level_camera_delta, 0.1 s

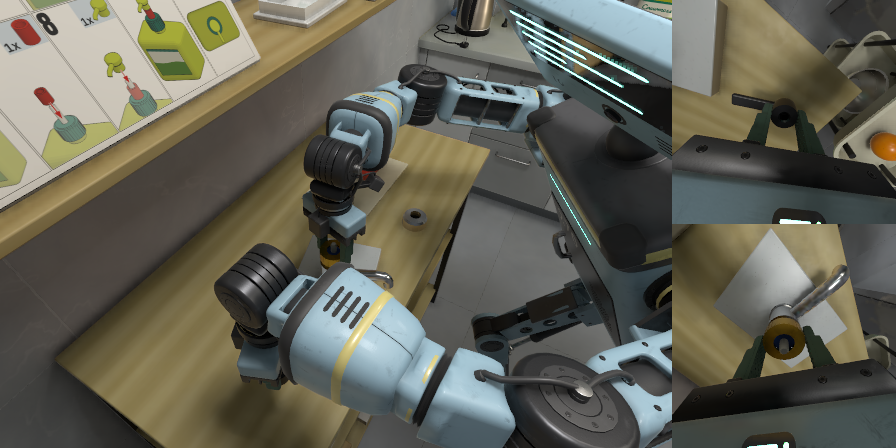R -3 573 493, 0 100 0, 69 0 -72, 52. L -87 568 260, 0 100 0, -14 0 -99, 33. Base. Camera 698, 0 71 70, 100 0 0

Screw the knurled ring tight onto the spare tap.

R500500499500500500490 L500500500500500500467 B500500500
